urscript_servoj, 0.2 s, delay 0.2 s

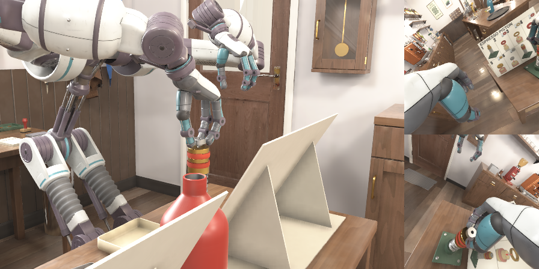R joints 145 62 -120 106 -54 51 132, 679 -248 213, 0 1 -100, 24 97 1, 25, tips 19 33 153, 35 78 154, 9 80 154. L joints 112 51 -63 139 64 -103 79, 566 127 308, 0 0 -100, -100 -1 0, 57, tips 21 -20 153, 30 -96 155, 6 -97 155. Torso joints 386. Base. Camera 1177 -997 408, -53 82 -20, 84 55 1
servoj([2.5263, 1.0875, -2.0864, 1.8527, -0.9499, 0.8892, 2.3061]) # right
rq_move(201) # right
set_thumb([0.019, 0.033, 0.153]) # right
set_index([0.035, 0.078, 0.154]) # right
set_middle([0.009, 0.080, 0.154]) # right
servoj([1.9524, 0.8975, -1.0970, 2.4340, 1.1095, -1.8004, 1.3734]) # left
rq_move(134) # left
set_thumb([0.021, -0.020, 0.153]) # left
set_index([0.030, -0.096, 0.155]) # left
set_middle([0.006, -0.097, 0.155]) # left
set_torso([0.386])
set_base([0.000, 0.000, 0.0000])

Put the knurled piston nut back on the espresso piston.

servoj([2.4119, 0.9708, -1.9681, 1.6707, -0.7636, 1.2597, 1.7097]) # right
rq_move(170) # right
set_thumb([0.021, 0.028, 0.153]) # right
set_index([0.034, 0.086, 0.154]) # right
set_middle([0.009, 0.089, 0.154]) # right
servoj([1.9552, 0.8984, -1.0943, 2.4340, 1.1129, -1.8012, 1.3726]) # left
rq_move(133) # left
set_thumb([0.021, -0.019, 0.153]) # left
set_index([0.030, -0.097, 0.155]) # left
set_middle([0.006, -0.097, 0.154]) # left
set_torso([0.384])
set_base([0.000, 0.000, -0.0001])
